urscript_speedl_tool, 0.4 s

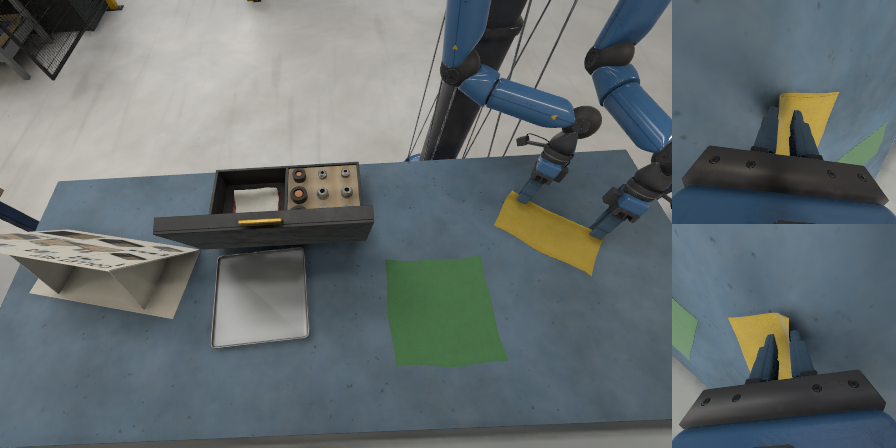R 511 759 471, -24 91 -35, 52 42 74, 20. L 672 759 357, -25 90 -35, -52 -43 -74, 20. Base. Camera 788, -3 89 46, 100 4 0

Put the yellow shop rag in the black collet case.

speedl(in_tool([-0.005, 0.005, -0.044, -0.06, -0.02, -0.08]), a=5) # right
rq_move(189) # right
speedl(in_tool([-0.001, -0.017, -0.048, 0.07, 0.00, -0.07]), a=5) # left
rq_move(192) # left
set_base([0.000, 0.000, 0.000])
